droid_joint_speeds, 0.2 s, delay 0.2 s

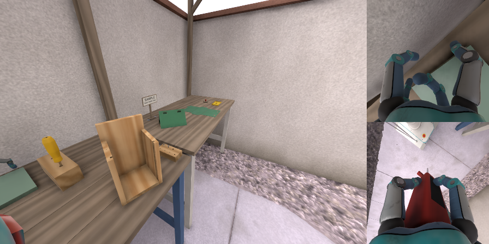R joints 77 61 -69 131 -87 87 -84, 328 -190 1171, -1 2 -100, 99 -17 -1, 34, tips 0 -25 122, 22 0 122, 0 23 122, -25 0 122. L joints -3 81 -88 45 -2 11 -84, -5 872 877, -4 43 -90, 100 8 0, 108, tips 0 61 123, 32 0 123, 0 -61 124, 17 0 79. Torso joints 643. Base. Head 35 25. Camera 151 53 1270, 74 52 -42, 57 -82 0

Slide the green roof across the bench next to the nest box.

[0.00, 0.00, 0.00, 0.00, 0.00, 0.00, 0.00, 0.85, 0.000, 0.000, 0.000, 0.000, 0.000, 0.000, 0.000, 0.000, 0.000, 0.000, 0.000, 0.000, 0.01, 0.16, 0.00, 0.42, -0.02, -0.24, 0.01, 0.14, 0.000, 0.000, 0.000, 0.000, 0.000, 0.000, 0.000, 0.000, 0.000, 0.000, 0.000, 0.000, 0.000, 0.000, 0.000, 0.00, 0.00, 0.00]
